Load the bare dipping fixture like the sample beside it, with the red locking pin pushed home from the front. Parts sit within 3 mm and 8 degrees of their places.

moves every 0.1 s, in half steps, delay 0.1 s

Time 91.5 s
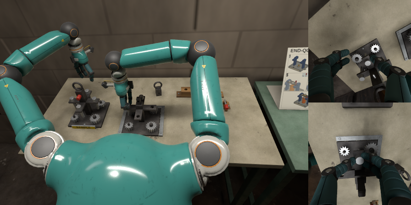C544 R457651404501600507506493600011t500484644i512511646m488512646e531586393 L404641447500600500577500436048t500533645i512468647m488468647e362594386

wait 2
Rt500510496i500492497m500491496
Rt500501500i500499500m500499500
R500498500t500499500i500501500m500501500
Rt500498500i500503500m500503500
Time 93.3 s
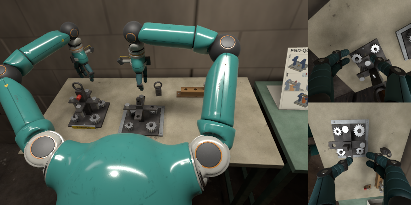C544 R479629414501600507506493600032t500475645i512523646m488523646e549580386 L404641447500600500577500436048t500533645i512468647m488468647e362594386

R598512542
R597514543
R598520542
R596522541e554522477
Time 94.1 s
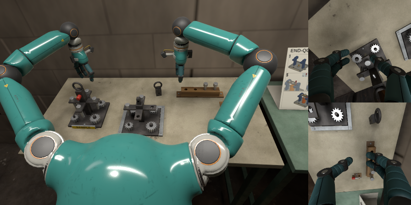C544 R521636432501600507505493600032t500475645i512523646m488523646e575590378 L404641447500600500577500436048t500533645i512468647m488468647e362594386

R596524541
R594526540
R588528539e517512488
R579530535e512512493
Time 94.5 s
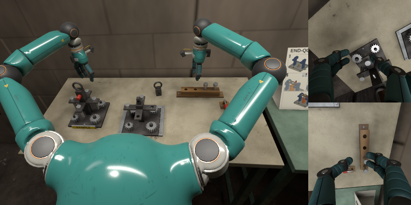C544 R542642441501600507506493600032t500475645i512523646m488523646e581595375 L404641447500600500577500436048t500533645i512468647m488468647e362594386

R551532523
R524534510
R505522503
hold
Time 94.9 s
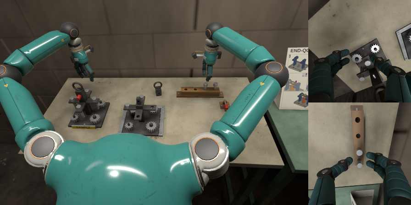C544 R553649446501600507505493600032t500475645i512523646m488523646e583598374 L404641447500600500577500436048t500533645i512468647m488468647e362594386

hold
hold
R500514500502502501500
R498530499
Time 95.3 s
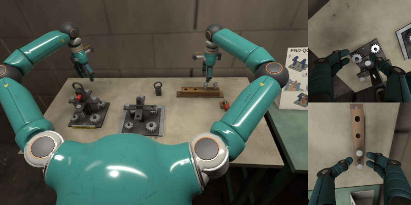C544 R553650446501600507505493600032t500475645i512523646m488523646e584599374 L404641447500600500577500436048t500533645i512468647m488468647e362594386

R498540499
R499538502
R499532502
R498524499
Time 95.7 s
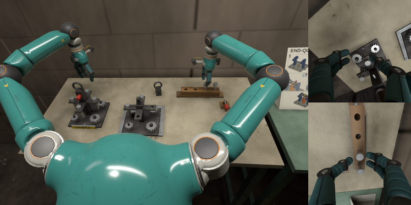C544 R553657446501600508507492599032t500475645i512523646m488523646e585602374 L404641447500600500577500436048t500533645i512468647m488468647e362594386

hold
hold
R500500500
hold
Rt500503500i500497500m500497500
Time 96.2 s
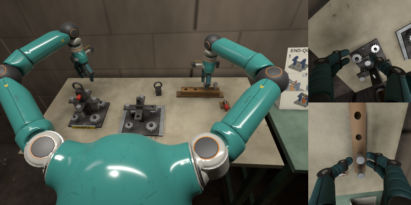C544 R553660446500600508506492599032t500475645i512523646m488523646e585603374 L404641447500600500577500436048t500533645i512468647m488468647e362594386

Rt500504500i500496500m500496500
hold
Rt500504500i500496500m500496500
Rt500504500i500496500m500496500
Rt500504500i500496500m500496500
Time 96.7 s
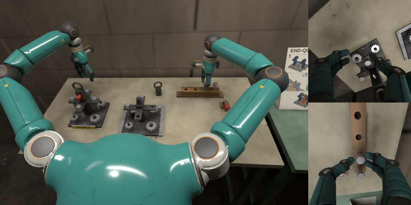C544 R553660446500600508506492599024t500479645i512519646m488520646e585603374 L404641447500600500577500436048t500533645i512468647m488468647e362594386

Rt500504500i500496500m500496500
Rt500504500i500496500m500496500
Rt500501500i500496500m500496500
Ri500499500m500499500
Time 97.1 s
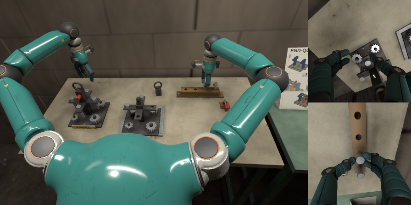C544 R553660446500600508506492599016t500483645i512515647m488516647e585603374 L404641447500600500577500436048t500533645i512468647m488468647e362594386

Rt500509497i500494498m500494498
Rt500518492i500488495m500488495
R500496500t500523489i500484493m500483493
R500478500i500484493
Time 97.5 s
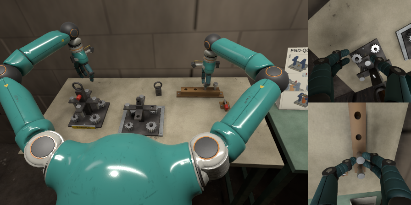C544 R553660446500600508506492600012t500485645i512514646m488515646e585603374 L404641447500600500577500436048t500533645i512468647m488468647e362594386

R500456500t500521490i500483493m500482492
R496440498m500481492
R490434493e491470496
R464438478i500484493
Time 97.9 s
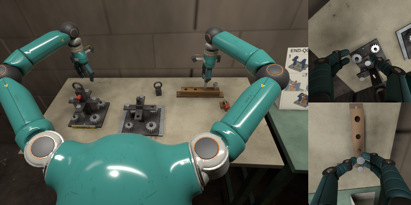C544 R552651446500600508506492599011t500486644i512513646m488515646e585600374 L404641447500600500577500436048t500533645i512468647m488468647e362594386

R437450460
R418462448
R414470444
R412476443
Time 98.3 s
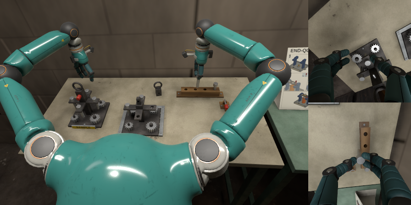C544 R539641437501600508506492599011t500486644i512513646m488515646e583594373 L404641447500600500577500436048t500533645i512468647m488468647e362594386

R412476443e479474505
R412480443e476472508
R412482443e471476513
R411482445e465476516
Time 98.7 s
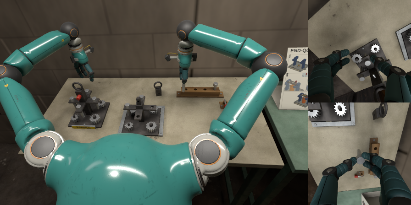C544 R520636424501600508506492599011t500486644i512513646m488515646e579589374 L404641447500600500577500436048t500533645i512468647m488468647e362594386

R411482445e459476520
R410482442e454474520
R410486442499498502500e450474520
R414490444e446474518
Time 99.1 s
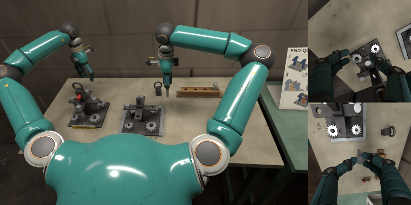C544 R501632412501600508506492599011t500486644i512513646m488515646e570584378 L404641447500600500577500436048t500533645i512468647m488468647e362594386

R422492450
R443502463
R464510478
R485510490
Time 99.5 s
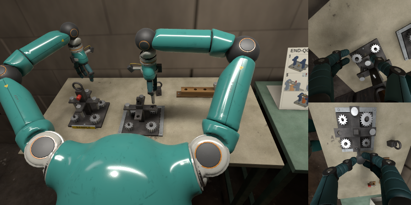C544 R486632402501600508506492600011t500486644i512513646m488515646e559579382 L404641447500600500577500436048t500533645i512468647m488468647e362594386

hold
hold
hold
R500506500
R502514501
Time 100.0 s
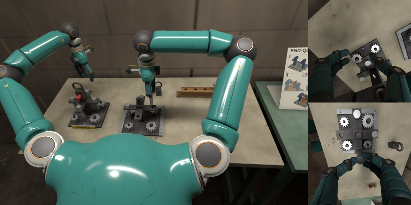C544 R485633402500600508506492600011t500486644i512513646m488515646e558579383 L404641447500600500577500436048t500533645i512468647m488468647e362594386

R502516501
R502516501
R500516500
R500518500
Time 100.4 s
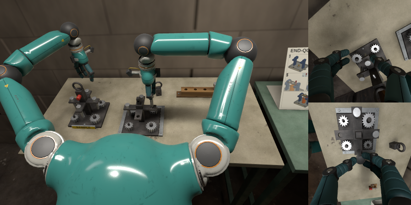C544 R485636402500600508506492600011t500486644i512513646m488515646e558581383 L404641447500600500577500436048t500533645i512468647m488468647e362594386

R500530500
R500544500
R500550500
R498546499e498512508
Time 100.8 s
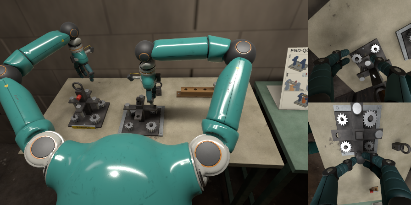C544 R485643402500600508506492600011t500486644i512513646m488515646e559584385 L404641447500600500577500436048t500533645i512468647m488468647e362594386

R499534497
R500520500
R500510500
hold
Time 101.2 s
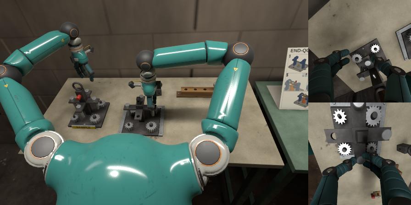C544 R485651402500600508506492600011t500486644i512513646m488515646e559586386 L404641447500600500577500436048t500533645i512468647m488468647e362594386

hold
Rt500515493i500488495m500485494
R500500500t500505498i500496498m500495498
Rt500499500i500501500m500501500
Rt500498500i500502500m500502500
R500500500t500497500i500503500m500503500
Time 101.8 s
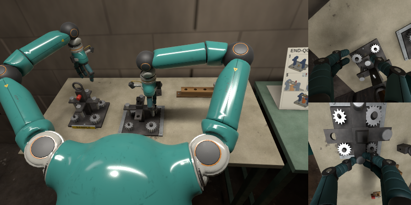C544 R485651402500600508506492600014t500484645i512514646m488516646e559586386 L404641447500600500577500436048t500533645i512468647m488468647e362594386

R500496500t500496500i500504500m500504500
R504480502t500492500i500509500m500507500
R511462505t500494500
R541466520500496500500i500505500m500504500
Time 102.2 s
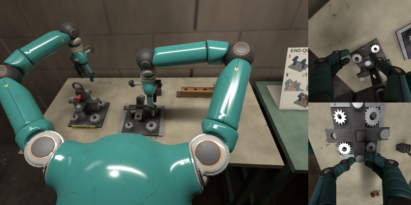C544 R485648402500600508506492600026t500478645i512520646m488521647e559586386 L404641447500600500577500436048t500533645i512468647m488468647e362594386

R573480538500490500500t500499501
R591492550500486500500
R595496552501484498500e564518465
R594498549501482498500e556514463
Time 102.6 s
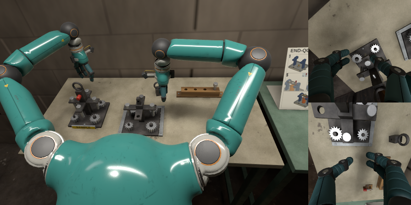C544 R501644410499600508498492600031t500476646i512523646m488524647e570588381 L404641447500600500577500436048t500533645i512468647m488468647e362594386

R593498551500480500500
R595500552500480500500
R596500550501480498500
R594500549501478498500
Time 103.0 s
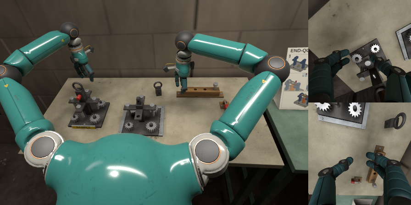C544 R521643421498600507484492598031t500476646i512523646m488524647e581592373 L404641447500600500577500436048t500533645i512468647m488468647e362594386

R593502551501478498500
R593502551501480498500
R593504551501480498500e512508488
R594504549501480498500
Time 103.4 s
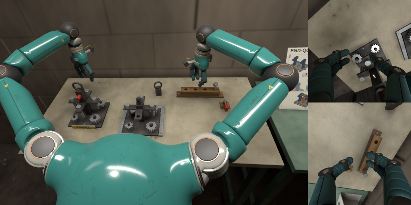C544 R542644432497600507469492595031t500476646i512523646m488524647e587596369 L404641447500600500577500436048t500533645i512468647m488468647e362594386

R594504549500482500500
R589508546500486500500
R579514544501488498500
R550524529501492498500
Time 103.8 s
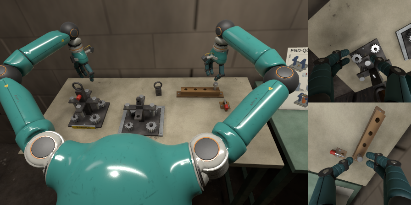C544 R561645443496600506457493590031t500476646i512523646m488524647e588599369 L404641447500600500577500436048t500533645i512468647m488468647e362594386

R521530512
R505520503
hold
hold
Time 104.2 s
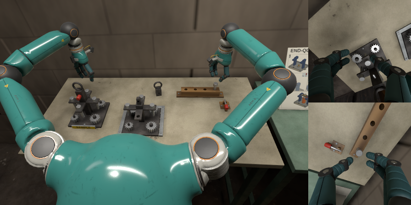C544 R566650445496600507455493589031t500476646i512523646m488524647e588602370 L404641447500600500577500436048t500533645i512468647m488468647e362594386

hold
R498516499
R496530498
R498538499e504504497
R500538500
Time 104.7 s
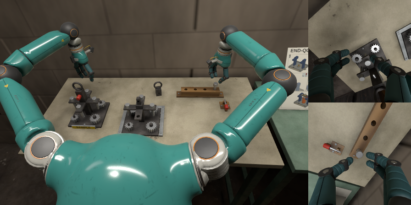C544 R566653445497600507455493589031t500476646i512523646m488524647e589603370 L404641447500600500577500436048t500533645i512468647m488468647e362594386

R500532500
R500526500
hold
hold
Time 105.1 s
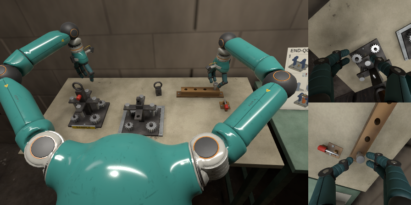C544 R566660445497600507455493589031t500476646i512523646m488524647e589604370 L404641447500600500577500436048t500533645i512468647m488468647e362594386

hold
R500500500t500506500i500496501m500495500
hold
Rt500506500i500496500m500495500
Rt500506500i500494500m500495500
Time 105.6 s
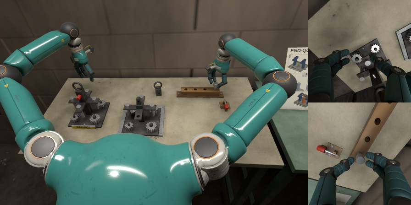C544 R566660445496600507455492589024t500480646i512521647m488521647e589604370 L404641447500600500577500436048t500533645i512468647m488468647e362594386

Rt500506500i500494500m500495500
Rt500506500m500495500
Rt500501500m500499500
Rt500509496i500493497m500493497
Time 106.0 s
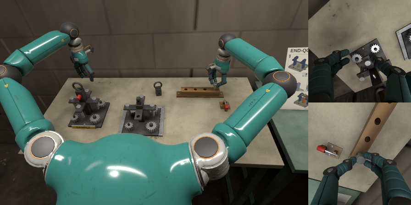C544 R566660445496600507455492589015t500485646i512516647m488517647e589604370 L404641447500600500577500436048t500533645i512468647m488468647e362594386

Rt500518491i500487494m500487494
Rt500524487i500482492m500482492
R500488500
R498468499
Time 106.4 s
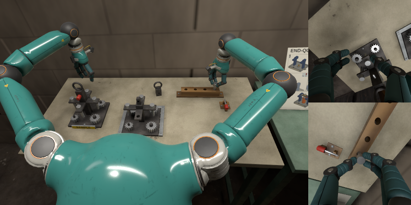C544 R566661445496600507455493589011t500487645i512515646m488515646e589604370 L404641447500600500577500436048t500533645i512468647m488468647e362594386

R497448496m500482493
R496436494t500522489
R482442478500496500500
R459456453500488500500
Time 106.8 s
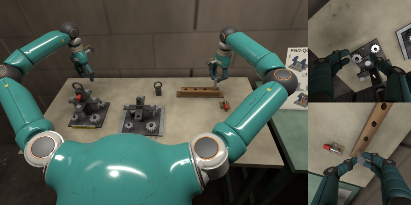C544 R565651444496600507455492589011t500487645i512515646m488515646e589601369 L404641447500600500577500436048t500533645i512468647m488468647e362594386

R443470431501482498500
R435478423500476500500
R434482421499474502500e513482469
R432484422499472502500
